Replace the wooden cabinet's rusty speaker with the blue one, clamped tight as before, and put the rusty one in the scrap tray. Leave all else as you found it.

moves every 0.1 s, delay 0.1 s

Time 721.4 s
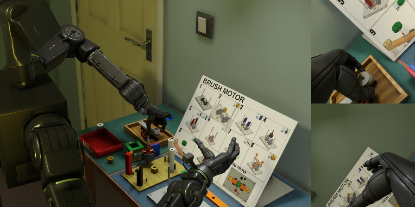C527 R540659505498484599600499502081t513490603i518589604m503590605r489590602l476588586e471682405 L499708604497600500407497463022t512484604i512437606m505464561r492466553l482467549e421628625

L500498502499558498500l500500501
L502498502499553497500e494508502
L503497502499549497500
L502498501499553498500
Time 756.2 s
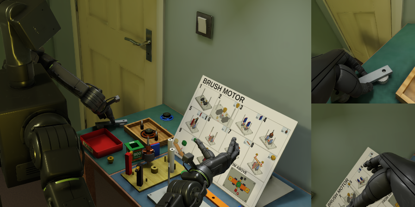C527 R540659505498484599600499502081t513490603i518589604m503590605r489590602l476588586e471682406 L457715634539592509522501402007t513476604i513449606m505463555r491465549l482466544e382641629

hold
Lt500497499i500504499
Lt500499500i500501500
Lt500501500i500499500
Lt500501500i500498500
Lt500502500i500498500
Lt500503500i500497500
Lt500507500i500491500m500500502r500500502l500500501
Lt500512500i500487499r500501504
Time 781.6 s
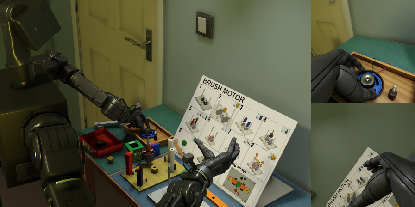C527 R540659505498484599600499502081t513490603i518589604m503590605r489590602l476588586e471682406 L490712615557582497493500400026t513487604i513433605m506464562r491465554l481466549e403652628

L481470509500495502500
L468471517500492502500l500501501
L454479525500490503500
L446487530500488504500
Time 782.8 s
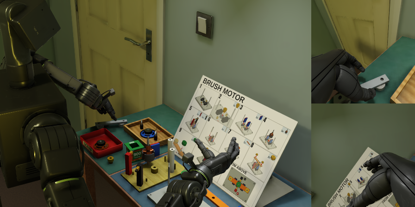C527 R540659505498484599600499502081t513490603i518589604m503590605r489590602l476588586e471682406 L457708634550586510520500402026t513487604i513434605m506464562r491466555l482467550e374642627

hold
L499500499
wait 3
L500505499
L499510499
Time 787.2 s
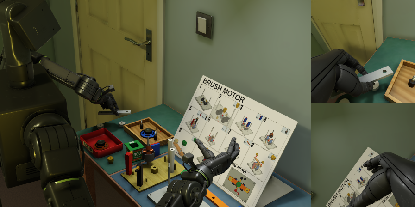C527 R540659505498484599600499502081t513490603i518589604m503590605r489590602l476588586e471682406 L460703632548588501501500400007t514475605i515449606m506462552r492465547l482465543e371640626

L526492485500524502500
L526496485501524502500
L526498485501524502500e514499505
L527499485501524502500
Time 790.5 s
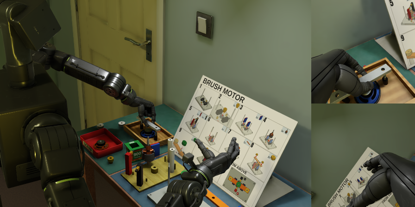C527 R540659505498484599600499502081t513490603i518589604m503590605r489590602l476588586e471682406 L493706613524591465416502446007t515475605i513449606m506462552r491464547l482465543e392643630

Lt499487496
L500499499500502499500
hold
hold
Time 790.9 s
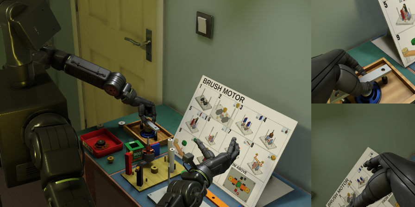C527 R540659505498484599600499502081t513490603i518589604m503590605r489590602l476588586e471682406 L494706613523591464413503452006t514474605i513449606m506462552r491464547l482465543e393642630

hold
L498500499500497500500
L498501498500495500500
L498502498500495500500
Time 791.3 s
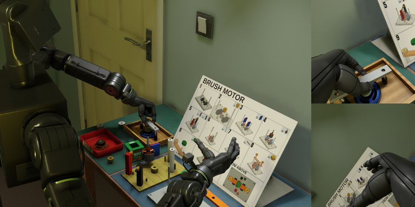C527 R540659505498484599600499502081t513490603i518589604m503590605r489590602l476588586e471682406 L494706613523591465413504451007t514474604i513449606m506462552r491464547l482465543e392642630

L499502499
L499503500
L499504500
L500505500
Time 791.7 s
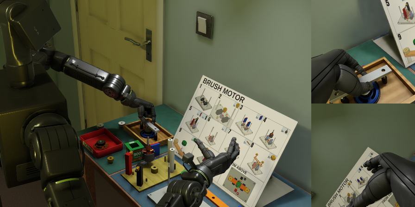C527 R540659505498484599600499502081t513490603i518589604m503590605r489590602l476588586e471682406 L493706613525590465415503448007t514474604i513449606m506462552r491464547l482465543e392643630

L500505499
hold
L499501499
hold
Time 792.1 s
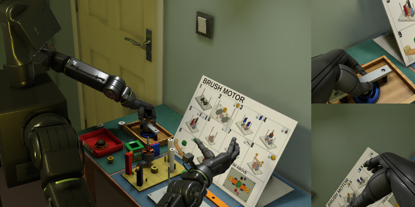C527 R540659505498484599600499502081t513490603i518589604m503590605r489590602l476588586e471682406 L493708613525591466415503448007t514474604i513449606m506462552r491464547l482465543e393644629

Lt499487496i503515495
hold
hold
L499502500
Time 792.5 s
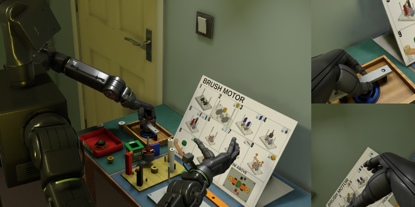C527 R540659505498484599600499502081t513490603i518589604m503590605r489590602l476588586e471682406 L493708613525591466415503448006t513474604i514449606m506462552r491464547l482465543e393644629

L500504500
L500506499
L500507499
L499507499
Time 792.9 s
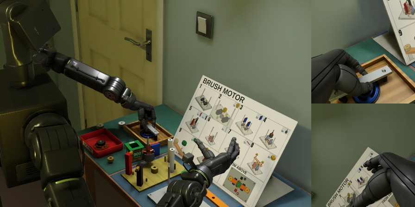C527 R540659505498484599600499502081t513490603i518589604m503590605r489590602l476588586e471682406 L493709613525590465415503448007t513475604i514449606m506462552r491464547l482465543e393644629

L499506500
hold
hold
hold
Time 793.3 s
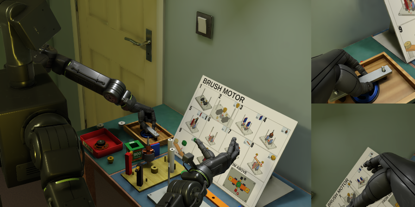C527 R540659505498484599600499502081t513490603i518589604m503590605r489590602l476588586e471682406 L493712613525590465415503448007t513475604i514449606m506462552r491464547l482465543e394645629

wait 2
Lt500494498i500507497
Lt499500500i500501500
Lt500501500i500499500
Lt500501500i501498500
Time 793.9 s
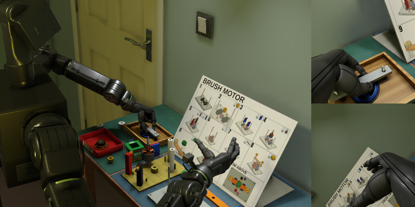C527 R540659505498484599600499502081t513490603i518589604m503590605r489590602l476588586e471682406 L493712613525591466415503448008t513476605i513449606m506462552r491464547l482465543e394645629

Lt500502500i500498500
Lt500502500i500497500
Lt500508500i500491500m500501504r500501503l500500502
Lt499512500i499487499m500501505l500501503
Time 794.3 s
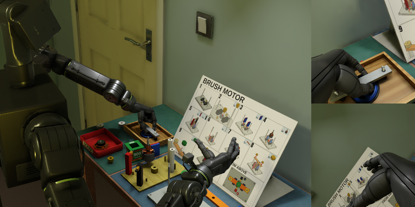C527 R540659505498484599600499502081t513490603i518589604m503590605r489590602l476588586e471682406 L493712613525591466415503448011t513478605i514446606m506462552r491464547l482465543e394645629

Li499489499m500500505r501502504l501502505
Lt500505500m500500505r500501505
Lm499500504r500500503l500500503
Lm499501504r500500503l500500501
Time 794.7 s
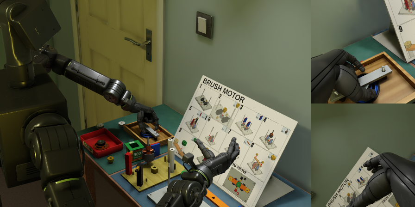C527 R540659505498484599600499502081t513490603i518589604m503590605r489590602l476588586e471682406 L493712613525591466415503448028t512489605i513433605m506463558r492466552l482467547e394645629

Ll500500501
Lr500500502l501500501
L500495499e501494501
L500489499l500500501
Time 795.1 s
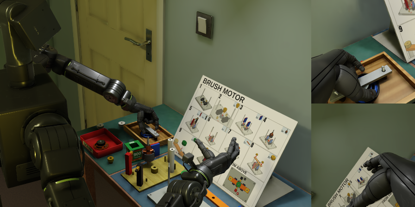C527 R540659505498484599600499502081t513490603i518589604m503590605r489590602l476588586e471682406 L493712613525591466415503448028t513489605i513433605m505464562r492466555l482467549e394645629

L497481500501499501500
L493476501502496502500
L482475504503492503500
L467478510505487504500
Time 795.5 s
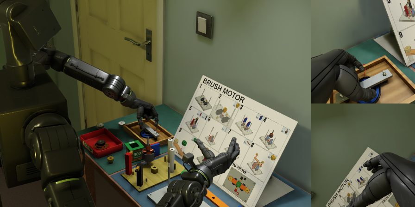C527 R540659505498484599600499502081t513490603i518589604m503590605r489590602l476588586e471682406 L492706614525591467416503446028t513489605i513433605m505464562r492466555l482467550e393643630

L455484514507483506500
L449490517508480508500
L448495517509478509500
L450498517508478510500
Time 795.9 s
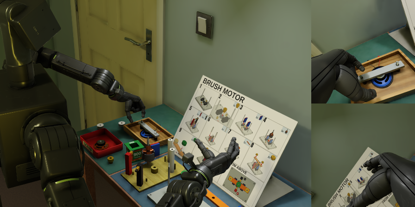C527 R540659505498484599600499502081t513490603i518589604m503590605r489590602l476588586e471682406 L479702618524595478427502431028t513489605i513433605m505464562r492466555l482467550e382640629

L451499516507478511500
L451499516507477511500
L450500517506477512500
L449502517506477512500
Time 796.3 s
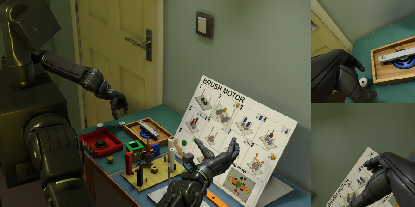C527 R540659505498484599600499502081t513490603i518589604m503590605r489590602l476588586e471682406 L465701623518598490443502418028t513489605i513433605m505464562r492466555l482467550e373639627

L451508517505479512500
L456518515504480511500
L466526512503483510500
L477529508502487508500
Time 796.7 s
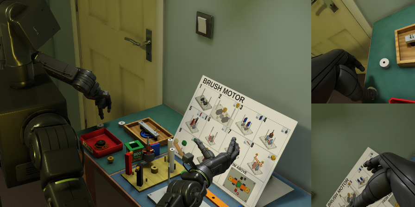C527 R540659505498484599600499502081t513490603i518589604m503590605r489590602l476588586e471682406 L448704630506600499467501406028t513489605i513433605m505464562r492466555l482467550e367638625

L488524504501492505500
hold
hold
hold
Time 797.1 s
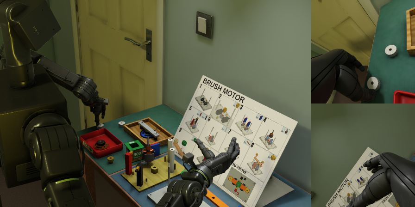C527 R540659505498484599600499502081t513490603i518589604m503590605r489590602l476588586e471682406 L444712631500600500476500403028t513489605i513433605m505464562r492466555l482467550e369639626

L499500499
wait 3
L499505498
L499510497
L499513497
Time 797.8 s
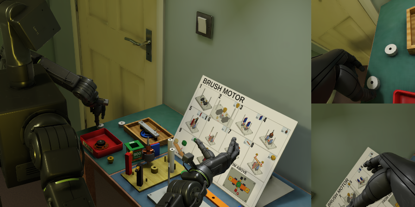C527 R540659505498484599600499502081t513490603i518589604m503590605r489590602l476588586e471682406 L444712631500600500476500403028t513489605i513433605m505464562r492466555l482467550e369639626

L499512498
L499509499
L499507499
hold
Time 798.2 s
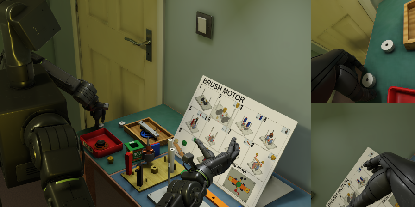C527 R540659505498484599600499502081t513490603i518589604m503590605r489590602l476588586e471682406 L444716631500600500476500403028t513489605i513433605m505464562r492466555l482467550e371641626

hold
hold
L499500500
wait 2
Lt500494500i500505500
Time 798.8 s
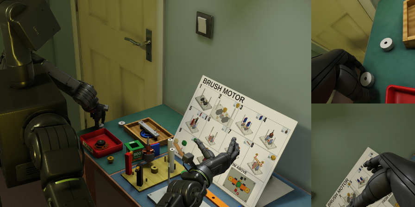C527 R540659505498484599600499502081t513490603i518589604m503590605r489590602l476588586e471682406 L443718631500600500476500403028t513489605i513433605m505464562r492466555l482467550e371641626

L500499500t500489500i500511500
Lt500488500i500512500
Lt500497499i500503500
Lt501490498i501509498m500500498r500500498l501500499
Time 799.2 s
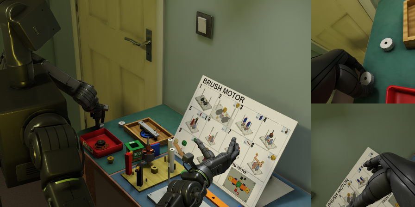C527 R540659505498484599600499502081t513490603i518589604m503590605r489590602l476588586e471682406 L443718631500600500476500403013t513479605i513442605m505464562r492466555l482467550e371641626

Lt501483495i502516495m501500497l501500498
L499499499t502479493i503520493r500500497
Lm500500497l501500498
Li502519493r500500498l501500498
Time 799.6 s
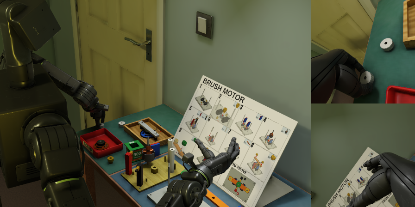C527 R540659505498484599600499502081t513490603i518589604m503590605r489590602l476588586e471682406 L443718631500600500476500403010t513476604i514444605m506464560r492466553l482467548e371641626

Lt502482494m500500497r500500498
Lr500500498l500500498
hold
Lm500500498r500500498l500500498
hold
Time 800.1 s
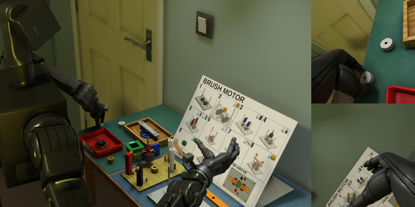C527 R540659505498484599600499502081t513490603i518589604m503590605r489590602l476588586e471682406 L443717631500600500476500403010t513476604i512444605m506464556r492466550l482467545e371641626

hold
Lm500499498r500499498l500499499
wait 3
Le503497502
hold
hold
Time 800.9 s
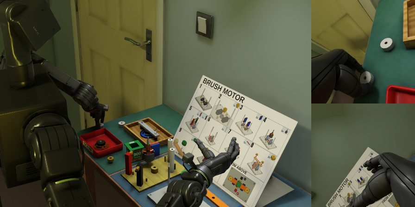C527 R540659505498484599600499502081t513490603i518589604m503590605r489590602l476588586e471682406 L443717631500600500476500403010t513476604i512444605m506463553r492465548l482466544e371641626

L499495499500500498500e499495501
L499489499499499496500
L500480500498497493500
L500475500498494491500
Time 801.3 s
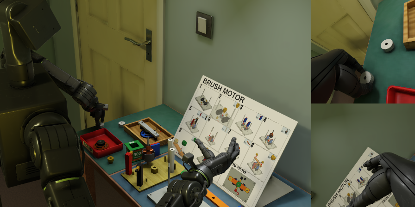C527 R540659505498484599600499502081t513490603i518589604m503590605r489590602l476588586e471682406 L444716631502600500476500403010t513476604i512444605m506463553r492465548l482466544e371639626

L503475499498493492500
L505479498499492494500
L508483498500493497500
L509485498500493498500
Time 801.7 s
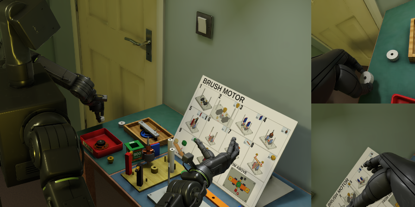C527 R540659505498484599600499502081t513490603i518589604m503590605r489590602l476588586e471682406 L445709631510599498483500401010t513476604i512444605m506463553r492465548l482466544e367638625

L512486496499493498500
Re501500500 L512486495499493498500e518488506
Re502500500 L516486497500490498500e533472509
L527487499500485499500e560453511
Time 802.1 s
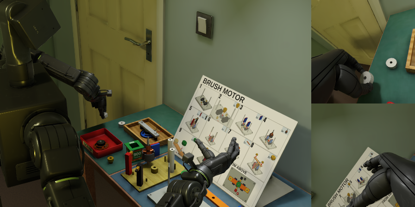C527 R540659505498484599600499502081t513490603i518589604m503590605r489590602l476588586e471682406 L448705629513599498490499400010t513476604i512444605m506463553r492465548l482466544e371637626

L538487500501479500500e586441507
L545489499502475501500t501481494r499499499l500499499e598443498
L549493495502474502500e599457488
L552496492501474503500e594470480
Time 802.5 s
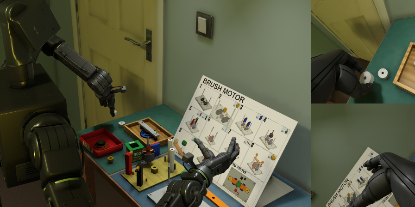C527 R540659505498484599600499501081t513490603i518589604m503590605r489590602l476588586e471682406 L459702629514599500509499400010t513476604i512444605m506463553r492465547l482466543e393622629

L553499491499476505500e589482473
L553501491497478507500e581491469
L546504492496482508500e569498469
L536507493496487507500e553505474
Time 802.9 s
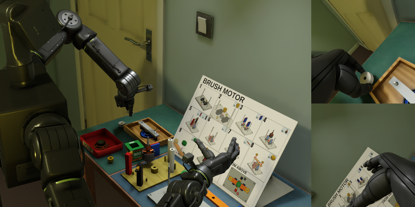C527 R540659505498484599600499502081t513490603i518589604m503590605r489590602l476588586e471682406 L475701627508600504537501407010t512476604i512444605m506463553r491465547l482465543e422614622

L523508495497492505500e535508482
L511506497e519507490
L503503499499499501500
hold
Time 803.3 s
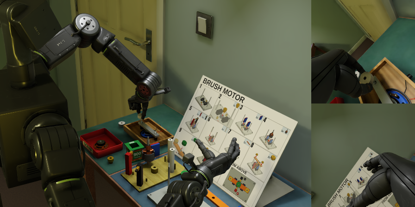C527 R540660505498484599600499502081t513490603i518589604m503590605r489590602l476588586e471682406 L485704625500600501548500412010t512476604i512444605m506463553r491465547l482465543e436616615

L499500500
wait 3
L499500500
L499502500
L499503500
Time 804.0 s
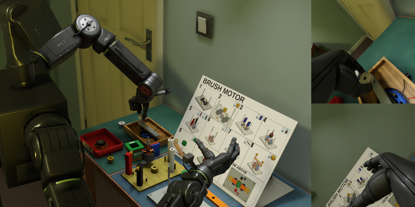C527 R540659505498484599600499502081t513490603i518589604m503590605r489590602l476588586e471682406 L485704625500600500547500412010t512476604i512444605m506463553r491465547l482465543e436616615

L499505500
L499506500
L499507499
L499506499
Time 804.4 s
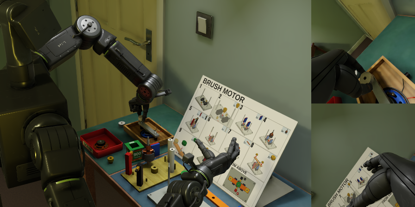C527 R540659505498484599600499502081t513490603i518589604m503590605r489590602l476588586e471682406 L485706625500600500547500412010t512476604i512444605m506463553r491465547l482465543e437617615

L499505499
L499502500
hold
hold
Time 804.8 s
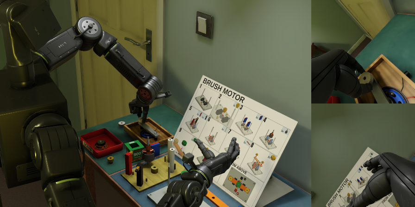C527 R540659505498484599600499502081t513490603i518589604m503590605r489590602l476588586e471682406 L485707625500600500547500412010t512476604i512444605m506463553r491465547l482465543e437618615

L499500500500508500500
L499500500500518500500
L499500501500536500500e485490507
L498501500500552500500e468496518
L498501500499564500500t503480493r500499500e447511530
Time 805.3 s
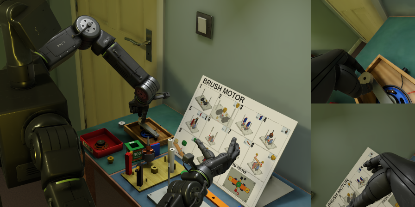C527 R540659505498484599600499502081t513490603i518589604m503590605r489590602l476588586e471682406 L485707625500600500532500405010t512476604i512444605m506463553r491465547l482465543e435617616

L498501499499570500500e431528536
L499501499500572500500e422538534
L499500500500573499500e421543526
L498500501500573499500e427541517
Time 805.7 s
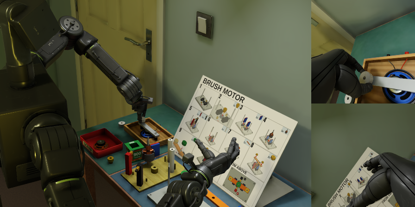C527 R540659505498484599600499502081t513490603i518589604m503590605r489590602l476588586e471682406 L485708625499600499461498408010t512475604i512443605m506463553r491464547l482465543e416622626

L497500502500572499500e441531509
L497500502500567498500
L497500502500561498500e478507501
L498500502500555498500t502482494i503520494
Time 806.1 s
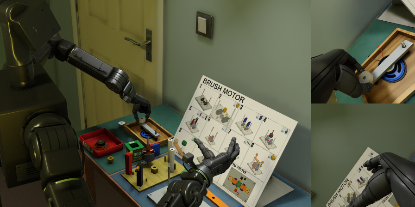C527 R540659505498484599600499502081t513490603i518589604m503590605r489590602l476588586e471682406 L485708625497600499407497464010t512475604i512443605m506463553r491464547l482465543e397632630

Re501499501 L499500502500552498500e499513500
L500501503499552498500
L500501502499558499500
L500501501498565499500
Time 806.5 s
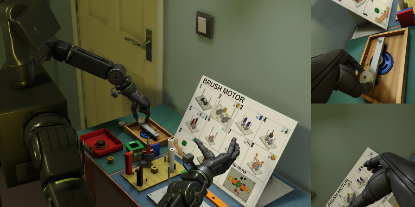C527 R540659505498484599600499502081t513490603i518589604m503590605r489590602l476588586e471682406 L485708626498600502403498522010t514475604i512443605m506463553r491464547l482465543e395635630

L500500500497570499500
L500500499496567499500e552516492
L499500499497549499500
Lt499483494i504521493
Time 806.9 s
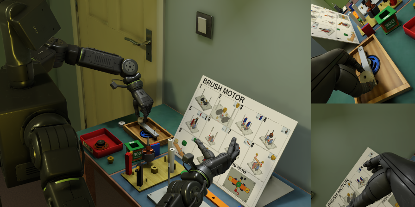C527 R540659505498484599600499502081t513490603i518589604m503590605r489590602l476588586e471682406 L485708626499600502442498581010t514475604i512443605m506463553r491464547l482465543e406641629

hold
hold
hold
L499500499t502484494i502520493
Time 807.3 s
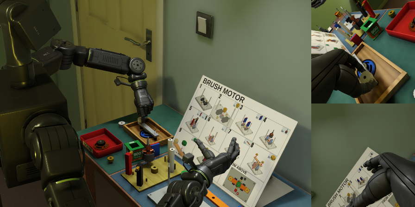C527 R540659505498484599600499502081t513490603i518589604m503590605r489590602l476588586e471682406 L485708626500600500462500593010t512475604i514443605m506463553r491464547l482465543e411642628

L499499499t501492498i500510498
Lt501500500i500499500
L499498499500497500500t501500500
L499499499500492500500t501501500i501498500
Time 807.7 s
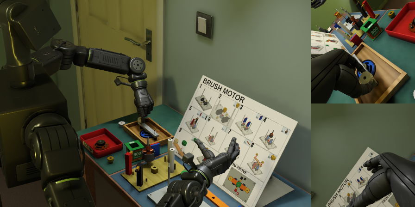C527 R540659505498484599600499502081t513490603i518589604m503590605r489590602l476588586e471682406 L485707626500600500463500593011t511476604i513443605m506463553r491464547l482465543e411642628

L499499499500478500500t500501500i500498500
L499499499500462500500t500503500i500497500e471493506
L499499499501446500500t501507500i499496500m500501504r500500502l500501501
L499499500501436500500i499498500m500501506r500500503l500502504
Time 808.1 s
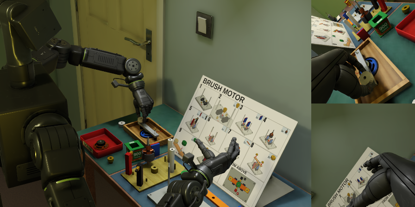C527 R540659505498484599600499502081t513490603i518589604m503590605r489590602l476588586e471682406 L485708626499600501445499584015t511478604i514440605m506463553r491464547l482465543e407641629

L499499499500436499500i499499500m500501506r500503504l500501503e466482503
L499498498499440498500m500500505r500502505l500500504
Re501498501 L500498496499444497500r500500503l501500503e483491500
Re501501500 L500498496499444498500m500500502r500499503l501501503e490501500
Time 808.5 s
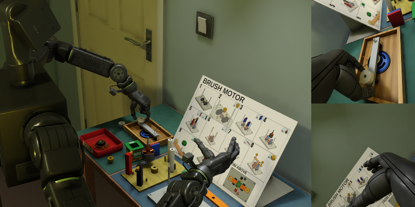C527 R540659505498484599600499502081t513490603i518589604m503590605r489590602l476588586e471681406 L484708626497600501403497522021t512484604i513437605m506464561r491466552l481466547e395636630

L501498497500442498500r500500502l501501502
L502497500501437498500
L502497501502431497500l500500501
L502497502503427497500r500500501e538506498
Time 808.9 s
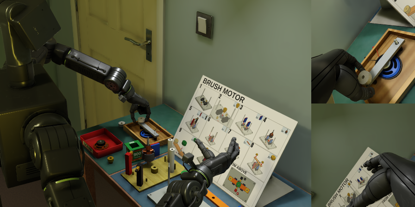C527 R540659505498484599600499502081t513490603i518589604m503590605r489590602l476588586e471682406 L484708625497600499408497460021t512485604i513437605m506464562r491466555l482468549e394636630

L502497501503425498500
Re501500501 L502498499502427499500e566483490
L500500498501430500500e577459481
L499498500502431501500e583442470
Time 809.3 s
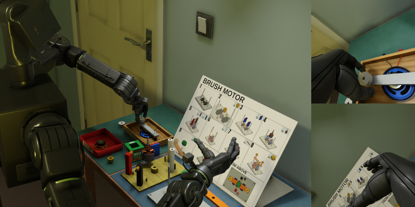C527 R540659505498484599600499502081t513490603i518589604m503590605r489590602l476588586e471682406 L485708625500600498465498406021t512485604i513437605m506464562r492466556l482467550e407638629

L498495504503429501500e582444460
L498493505503436501500e566459461
L499493504503456501500e543476471
hold
